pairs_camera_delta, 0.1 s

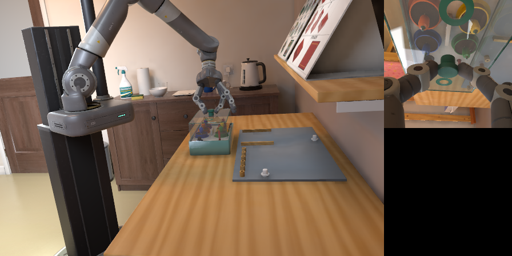R 79 -80 1290, 4 98 -18, 99 -7 -15, 23, tips 0 -25 175, 30 94 176, 0 22 177, -30 95 176. Base. Camera 422, -9 -96 -26

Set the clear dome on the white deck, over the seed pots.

position x=+1 y=+5 z=+1 rotation rx=+0.1 ry=+0.0 rz=-0.1 grip=-15 thumb thumb_x=+0 thumb_y=+18 thumb_z=-7 index index_x=+0 index_y=+0 index_z=+0 middle middle_x=+0 middle_y=-27 middle_z=-12 ring ring_x=+0 ring_y=+0 ring_z=+0 | base forward=+0 left=+0 turn_left=+0.0
